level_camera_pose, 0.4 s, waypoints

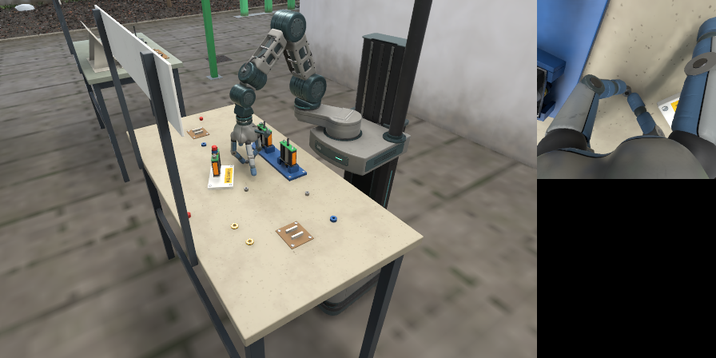R -103 714 1143, 0 100 0, -96 0 -27, 10, tips 0 -14 158, 117 0 145, 0 15 158, -115 0 146. Base. Camera 732, -1 58 81, 100 2 0
R474678536500600500404500473010t500500500i500500500m500500500r500500500 B500500500

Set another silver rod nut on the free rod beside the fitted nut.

R474672536500600500404500472000t500505498i497500502m500492496r507500505
